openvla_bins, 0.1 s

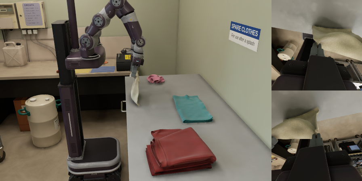R -16 -104 1590, -22 90 37, 4 38 -92, 4. L -24 -151 1773, -14 92 38, 5 39 -92, 4. Base. Camera 1534, -2 -92 -38

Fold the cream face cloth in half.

141 130 130 128 129 127 7 141 129 130 127 129 126 11 128 128 128
